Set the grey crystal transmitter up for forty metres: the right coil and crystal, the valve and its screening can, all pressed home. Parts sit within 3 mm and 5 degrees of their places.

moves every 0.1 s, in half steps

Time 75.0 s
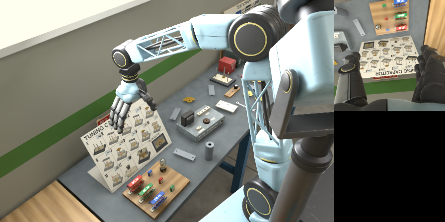C539 R463682467500600500422500438152t500408676i530590678m500590678r470590678e555571409

hold
B495500506
B484500519
R501498496 B472499534
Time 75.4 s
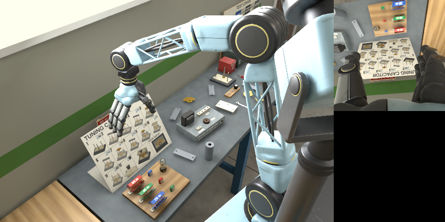C539 R462683460500600500424500435152t500408676i530590678m500590678r470590678e556571407

R500496492 B468499539
B474499531
B488500514
R500504508
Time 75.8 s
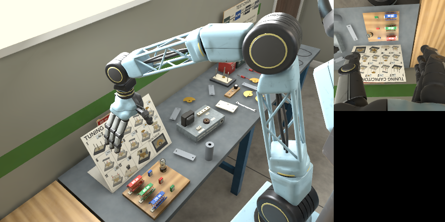C539 R462682443500600501429500430152t500408676i530590678m500590678r470590678e559571396

R499502506
hold
hold
hold
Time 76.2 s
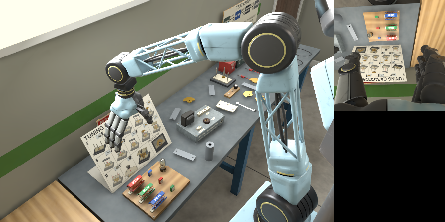C539 R462682444500600500428500430152t500408676i530590678m500590678r470590678e559571396

hold
Ri500503499r500503499
Ri500513494r500513494
Ri500520490r500520490
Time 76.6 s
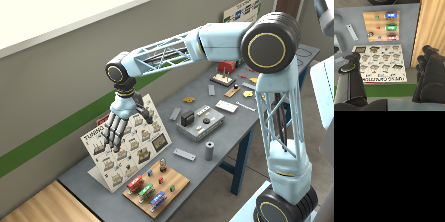C539 R462682444500600500428500430152t500408676i530598675m500590678r470598675e559571396

Ri500527483r500527483
Ri500521485r500521485
Ri500514489r500514489
Ri500507494r500507494
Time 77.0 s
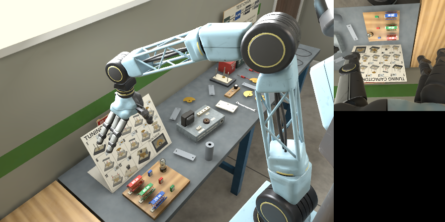C539 R462682444500600500428500430152t500407676i530622659m500590678r470622659e559571396

hold
hold
R502512498t500504500m500496500
R505532493t500507500m500493500
R510558490500498500500t500510500m500491500
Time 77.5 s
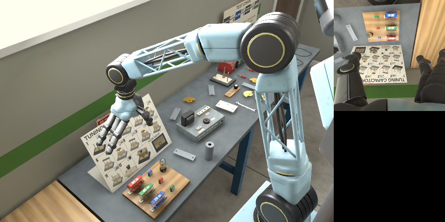C539 R462685443500600500428500430151t500411676i530624657m500586679r470624657e558571396

R514582485t500510500m500490500
R517596483498496502500t500510499m500490499
R517600483498494502500t500508499m500490499
R517598483498494502500t500507500m500490500
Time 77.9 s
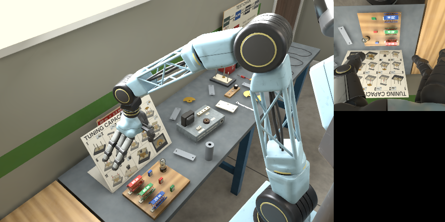C539 R465704440499600499431499428126t500423676i530624657m500573678r470624657e555573400

R517600483498494502500t500506500m500490500
R517600481t500507500m500494500
R517600481498496502500t500507500m500495500
R517596481498494502500t500508499m500496500
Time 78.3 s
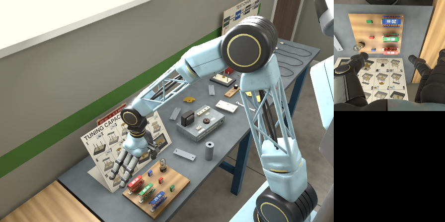C539 R469725436498600498433497426109t500431676i530624657m500564678r470624657e549577406

R517594483t500501500i500499501m500492500r500499501
R515578485500498500500t500513501i500495505m500473499r500495505
R510556488500498500500t500499500i500501500m500501500r500501500
R507530493t500501499
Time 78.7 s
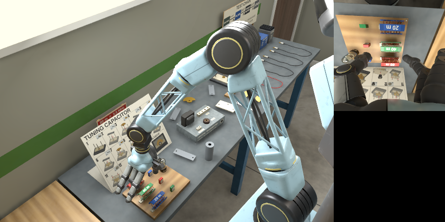C539 R471742433498600497435497424085t500438677i530623659m500547678r470623659e541582412

Rt500502499m500510500
R500502500t500501500m500505500
R500500500t500501500
Rt500502500m500499500
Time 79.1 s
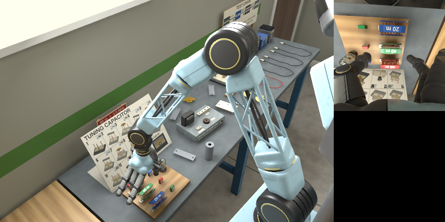C539 R472744432498600497435497424098t500438676i530624658m500559678r470624658e541582413

R500508498t500506500m500496500
R497526494t500505500
R495544493m500495500
R495554493t500502500m500495500
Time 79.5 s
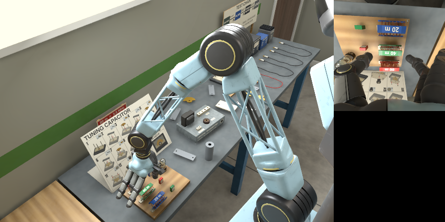C539 R471748431498600497435497424090t500442676i530624658m500555678r470624658e537584415

R497548494m500495500
R500534498t500502500m500495500
R500518500t500503500m500495500
Rt500504500m500495500
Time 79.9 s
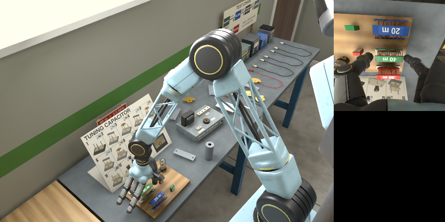C539 R471756431498600497435497424082t500444676i530624658m500550678r470624658e532588417

Rt500505500m500495500
R500498500500498500500t500505500m500495500
Rt500505500m500495500
R500500500t500505500m500499500
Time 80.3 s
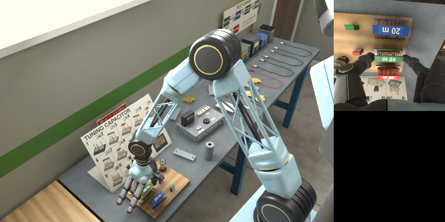C539 R471756431498600497436497424073t500449676i530624658m500545678r470624658e532588417

Rt500505500
Rt500501500i500501499m500498500r500501499
Rt500515498i500499501m500475495r500499501
Rt500529493i500495504m500455485r500495504
Rt500538489i500492507m500445477r500492507
Ri500492507m500446478r500492507
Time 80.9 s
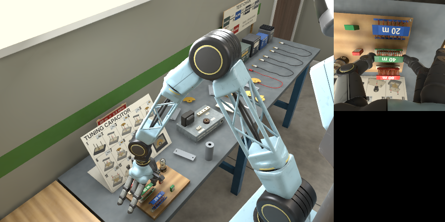C539 R471756431498600497436497424067t500452676i530619662m500543678r470619662e531588417

Rt500538489i500492506m500444477r500492506
R502486502i500493505r500493505
R503464504i500495503r500495503
R514440518
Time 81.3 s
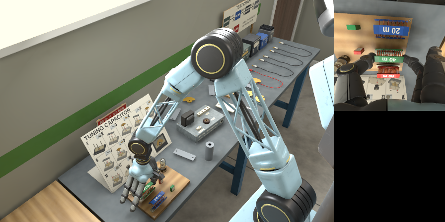C539 R471753431498600497436496423066t500453675i530606671m500543678r470606671e534587416

R528426542500502500500
R540424560
R546428571500502500500
R549434576500502500500
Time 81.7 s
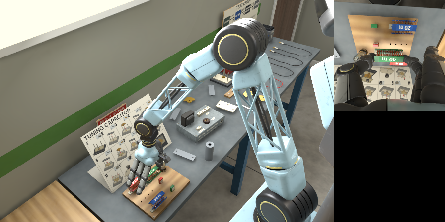C539 R478738442498600498435496424066t500453675i530602674m500543678r470602674e548580414

R550440580500502500500
R550448584500504498500
R551456586
R554462590500502500500
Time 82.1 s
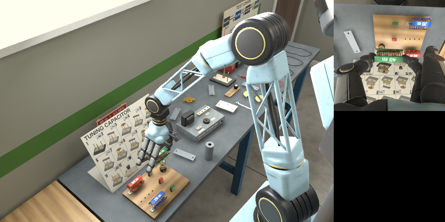C539 R489727459498600497434496425066t500453675i530602674m500543678r470602674e559576414

R554466592500502500500
R556470593500504500500
R554476594
R555480596
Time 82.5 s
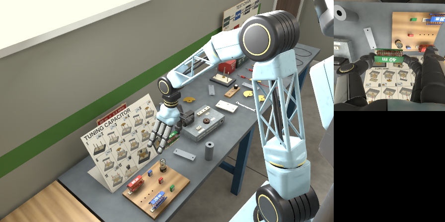C539 R500720479497600497432496427066t500453675i530602674m500543678r470602674e565577418

R555484596502502498500
R555488596502504498500
R555490596502504500500
R555494596500504500500
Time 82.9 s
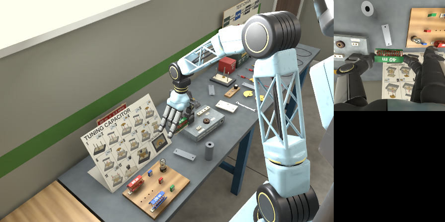C539 R510718497498600497431496428066t500453675i530602674m500543678r470602674e569580426

R555496598
R555500598
R555500596502502500500
R555504596502504500500
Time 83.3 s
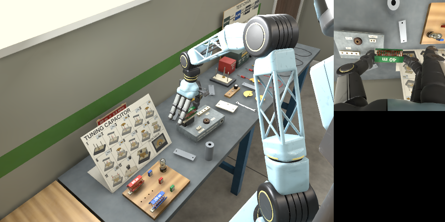C539 R523717520498600497430496429066t500453675i530602674m500543678r470602674e573585437

R553506596
R553510598502502500500
R553514596502502500500
R553518596
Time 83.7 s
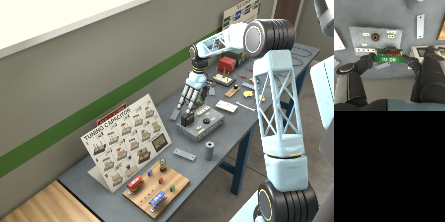C539 R535719540498600497428496430066t500453675i530602674m500543678r470602674e576594449

R548524595502502500500
R546532591
R542542582
R532540561
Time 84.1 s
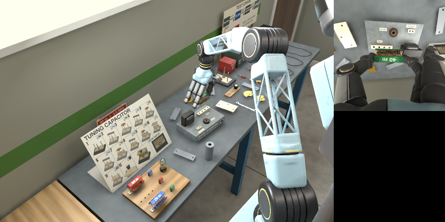C539 R544726559498600497428496431066t500453675i530602674m500543678r470602674e579606462

R519532537
R507518517
hold
hold
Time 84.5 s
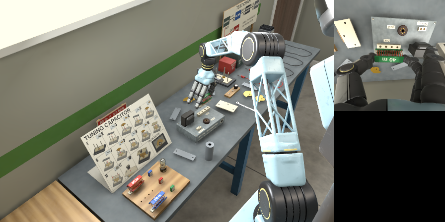C539 R547731565498600497428497431066t500453675i530602674m500543678r470602674e580611466

hold
hold
Ri500508495r500508495
hold
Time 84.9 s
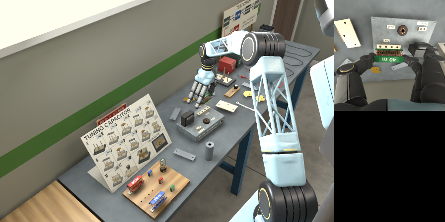C539 R547731565498600498428497431066t500453675i530603673m500543678r470603673e580611466

Ri500508495r500508495
Ri500508494r500508494
Ri500508494r500508494
hold
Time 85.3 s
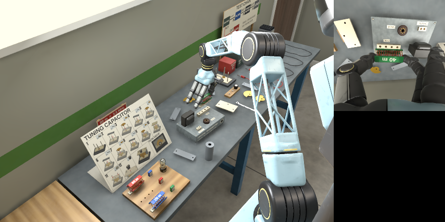C539 R547731565498600498428497431066t500453675i530611668m500543678r470611668e580611466

Ri500507494r500507494
Ri500507494r500507494
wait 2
R496516501
R492532501
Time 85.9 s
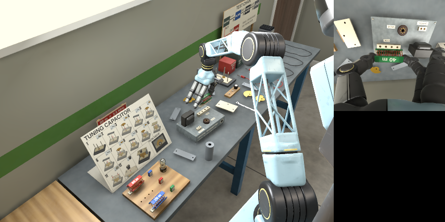C539 R547731565498600498428497431066t500453675i530616665m500543678r470616665e579611467

R492540501
R496534501
R500524500
R500518500
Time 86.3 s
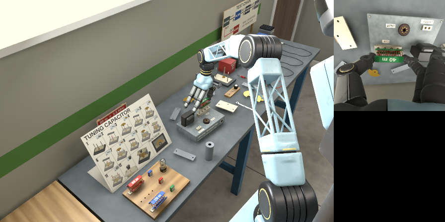C539 R546739565498600498428497431066t500453675i530616665m500543678r470616665e578615469

R500512500
R502510500
R500508500
hold
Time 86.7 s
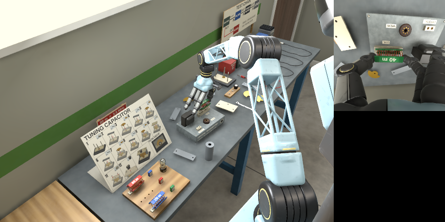C539 R546741565498600498428497431066t500453675i530616665m500543678r470616665e578616470

hold
hold
hold
R500506500
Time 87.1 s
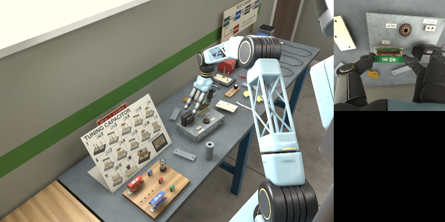C539 R546742565498600498428497431066t500453675i530616665m500543678r470616665e578616470

R500512498
R500518500
R500518500
R498522500
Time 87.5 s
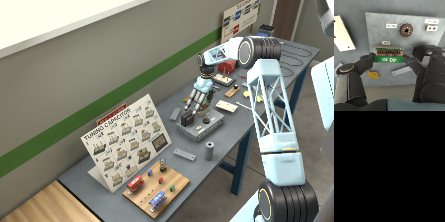C539 R546743565498600498427497431066t500453675i530616665m500543678r470616665e578616471

R498526500
R500528498
hold
R498518498498498500500
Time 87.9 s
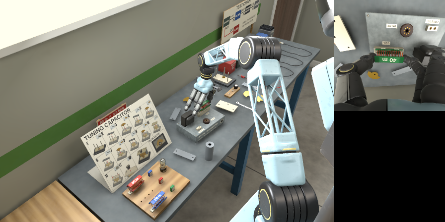C539 R546744565498600498428497431066t500453675i530616665m500543677r470616665e578617471

R498510498
R498504500
R498500498
R498498498
hold
